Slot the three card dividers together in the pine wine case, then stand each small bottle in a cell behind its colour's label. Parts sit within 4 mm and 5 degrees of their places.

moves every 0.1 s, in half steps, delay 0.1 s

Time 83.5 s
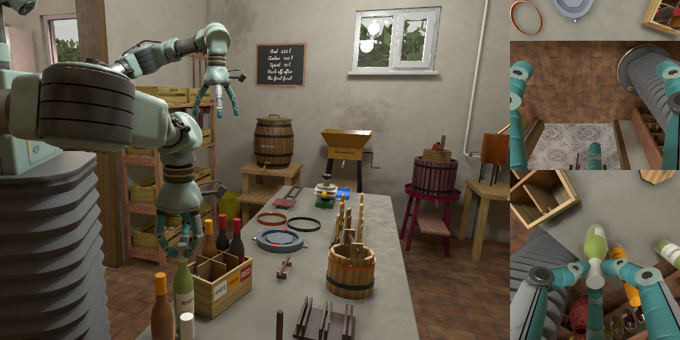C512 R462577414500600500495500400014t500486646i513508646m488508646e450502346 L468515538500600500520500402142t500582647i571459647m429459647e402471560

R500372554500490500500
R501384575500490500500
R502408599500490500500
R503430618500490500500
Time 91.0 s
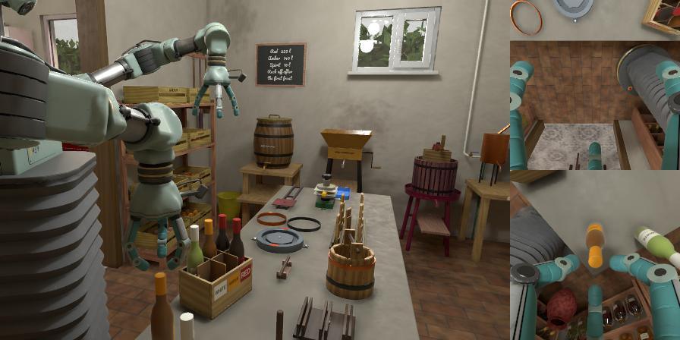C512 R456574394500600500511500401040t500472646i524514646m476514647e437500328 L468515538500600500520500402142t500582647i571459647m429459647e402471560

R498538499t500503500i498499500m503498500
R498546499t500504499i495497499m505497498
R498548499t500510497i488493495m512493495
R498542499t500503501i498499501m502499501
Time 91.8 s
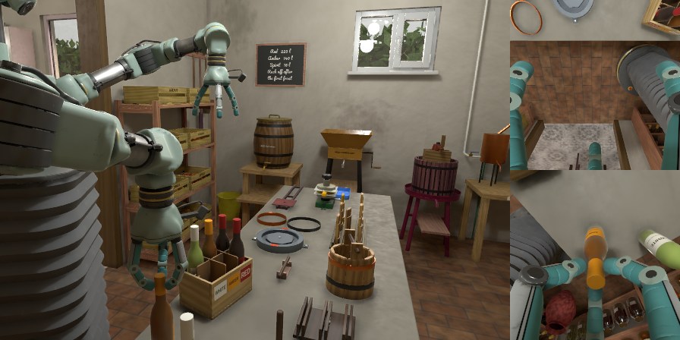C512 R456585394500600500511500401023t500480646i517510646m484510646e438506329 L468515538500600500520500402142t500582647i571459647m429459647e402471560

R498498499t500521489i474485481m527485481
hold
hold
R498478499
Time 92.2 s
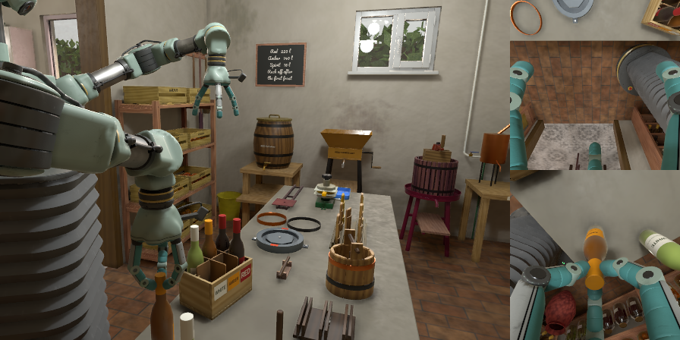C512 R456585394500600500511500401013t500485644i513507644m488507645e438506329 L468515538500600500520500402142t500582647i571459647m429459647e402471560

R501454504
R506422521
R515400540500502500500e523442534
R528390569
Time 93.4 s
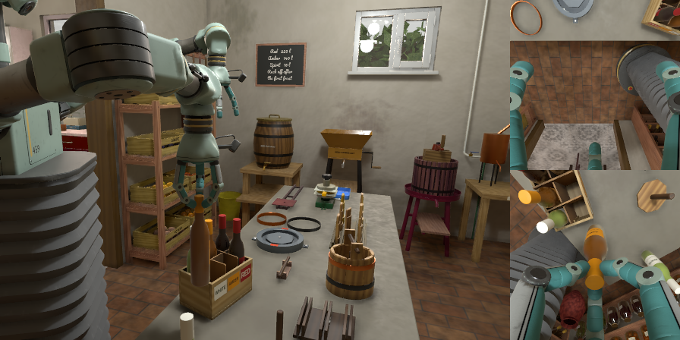C512 R471555428499600499509500400013t500485644i513507644m488507645e454488360 L468515538500600500520500402142t500582647i571459647m429459647e402471560

R549462621501502498500
R540480597
R528498567
R514506536
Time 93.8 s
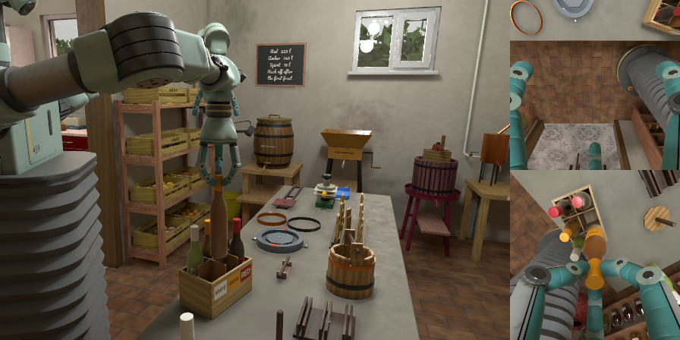C512 R479549448499600499508499400013t500485644i513507644m488507645e458484380 L468515539500600500520500402142t500582647i571459647m429459647e402470560

hold
hold
hold
hold
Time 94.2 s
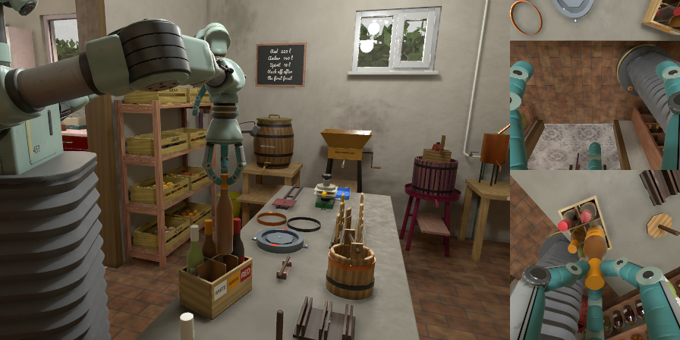C512 R481550452500600500508500400013t500485644i513507644m488507645e459485385 L468515539500600500520500402142t500582647i571459647m429459647e402470560

hold
hold
hold
hold
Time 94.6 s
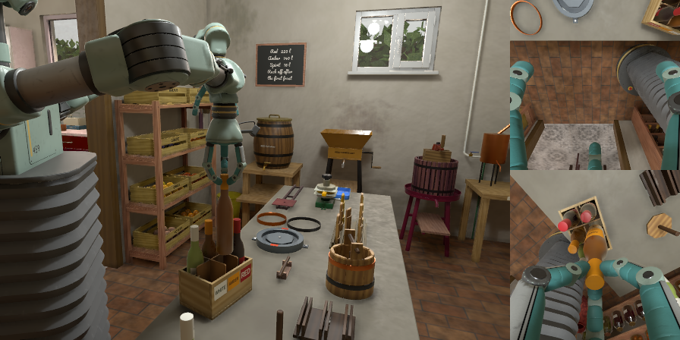C512 R481550452500600500508500400013t500485644i513507644m488507645e459485385 L468515539500600500520500402142t500582647i571459647m429459647e402471560

R497494495
hold
hold
hold
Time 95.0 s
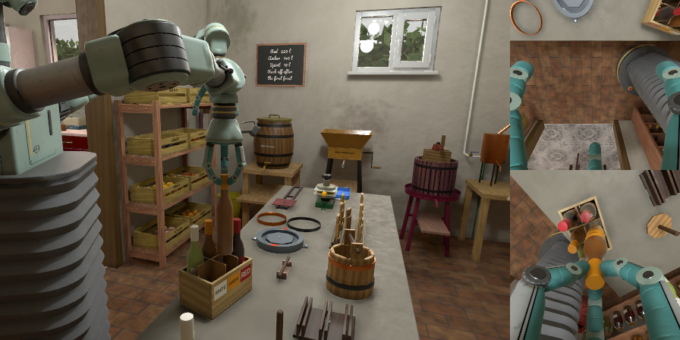C512 R481550452500600500508500400013t500485644i513507644m488507645e459485385 L468515539500600500520500402142t500582647i571459647m429459647e402471560

R497506495502500501500
R497520495
R497532495
R497540497502500501500
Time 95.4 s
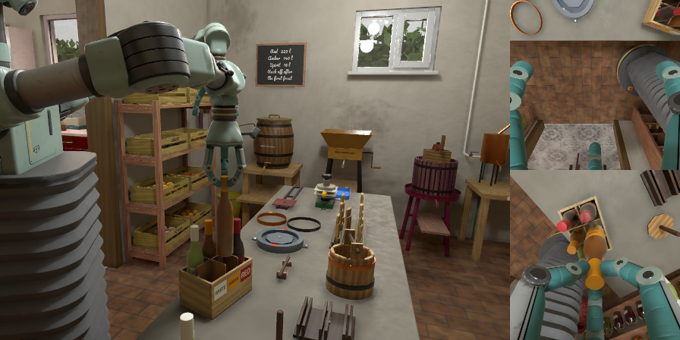C512 R481552452500600500508500400013t500485644i513507644m488507645e459486385 L468515539500600500520500402142t500582647i571459647m429459647e402471560

R497556497
R497574497
R497594497i474488482m526487481
R497606497
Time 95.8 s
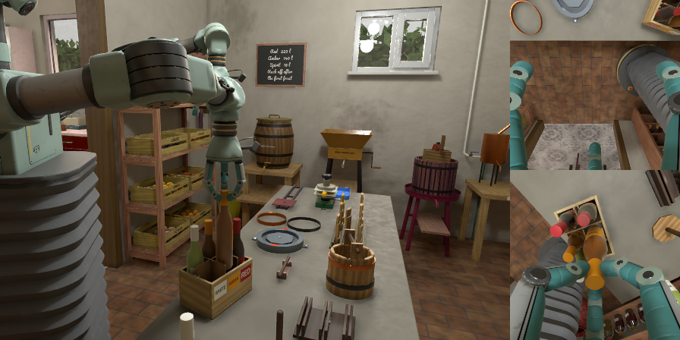C512 R481562452499600501508501400013t500485644i513507644m488507645e460492384 L468515539500600500520500402142t500582647i571459647m429459647e402471560

R496600499
R496586499
R496562499
R497544497t500514493i480490488m520489487
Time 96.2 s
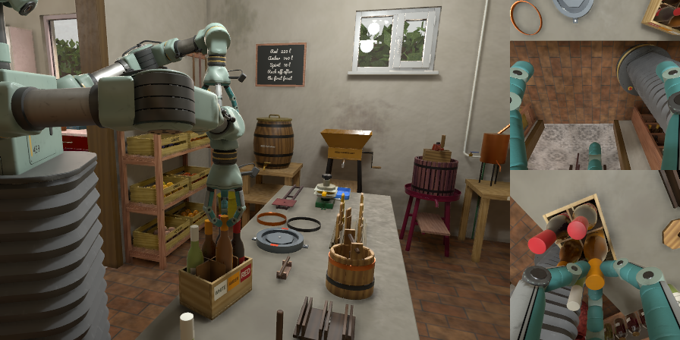C512 R481578452499600501508501400013t500485644i513508644m488508645e462502385 L468515539500600500520500402142t500582647i571459647m429459647e402471560

R497524497t500505498i493496497m507496497
R497512497t500499500i501500500m499500500
Rt500498500i501501500m498501500
Rt500497499i502502499m498502499
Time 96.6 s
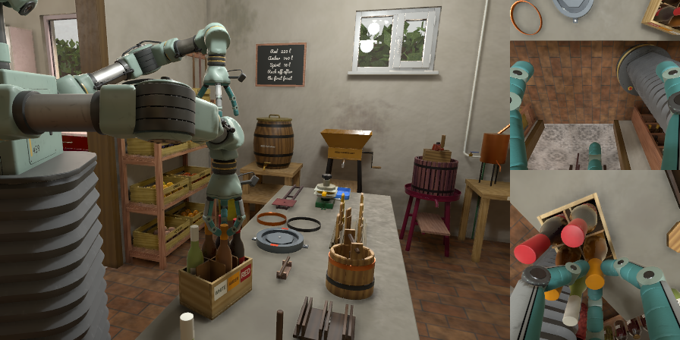C512 R481583452499600501508501400017t500484645i514508645m486508645e462506385 L468515539500600500520500402142t500582647i571459647m429459647e402470560

Rt500497500i503502500m498502500
hold
Rt500499500m499501500
hold
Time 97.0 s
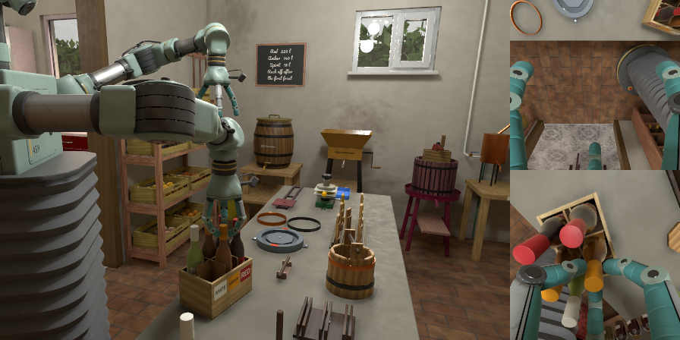C512 R481583452499600501508501400023t500481645i517510645m484510645e462507385 L468515539500600500520500402142t500582647i571459647m429459647e402471560

R499494498
R499478498m498501500
R499456498t500494501i505503501m494503501
R497432489t500493502i506503501m494503501
R495418474t500493502i506503501m495503501
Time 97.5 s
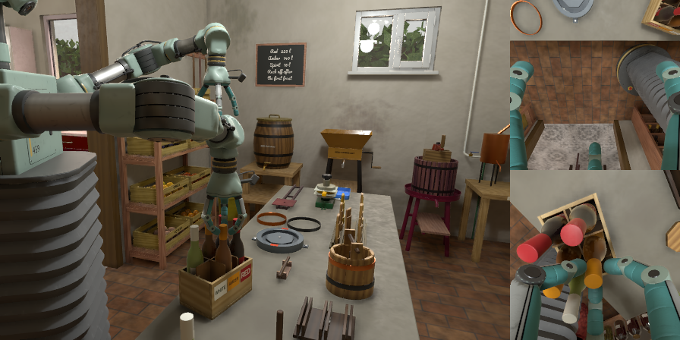C512 R481581452499600501508501400026t500479645i518511645m481511645e462505385 L468515539500600500520500402142t500582647i571459647m429459647e402471560

R491422439
R489438405500498500500m498501501
R485464375
R484484358
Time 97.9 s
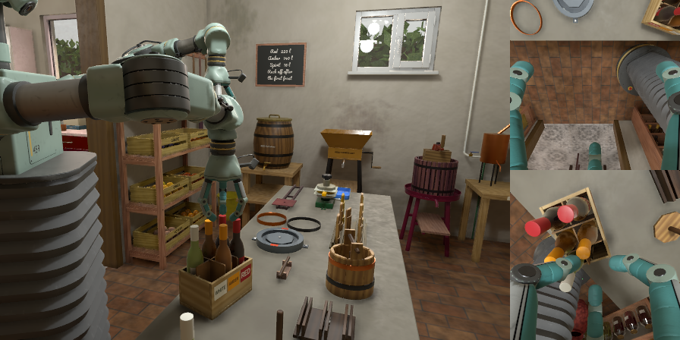C512 R481569445500600501508501400039t500473646i524514646m477514646e460497377 L468515539500600500520500402142t500582647i571459647m429459647e402471560

R482496349
R483500347
R483502347498498499500
R483502347
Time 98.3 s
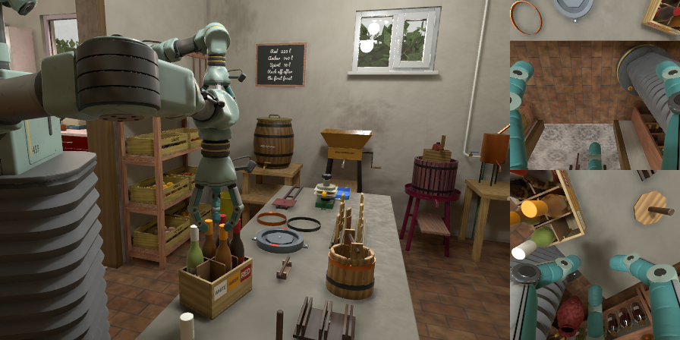C512 R479568421500600501509501400039t500472646i524514646m476514647e454495356 L468515538500600500520500402142t500582647i571459647m429459647e402471560

R482502349
R482502349
R482502349
R482504349
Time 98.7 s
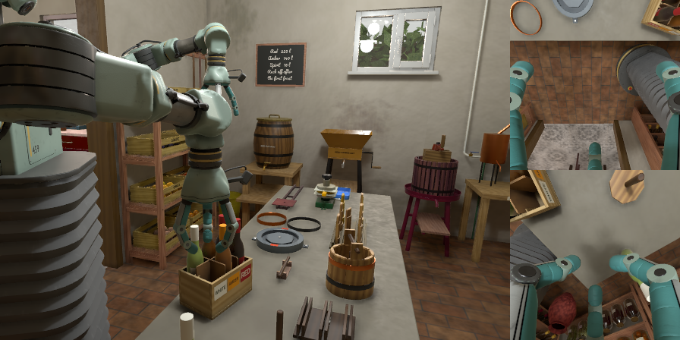C512 R477568397500600501510501400039t500472646i524514646m476514647e443496336 L468515538500600500520500402142t500582647i571459647m429459647e402471560

R483506353498498499500
R484512364
R486522392
R489528424
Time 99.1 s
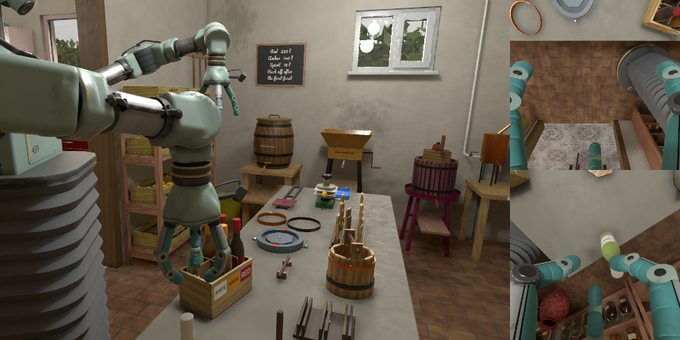C512 R475570373500600501510501401039t500472646i524514646m476514647e429498321 L468515538500600500520500402142t500582647i571459647m429459647e402471560

R494524458
hold
hold
R498498499
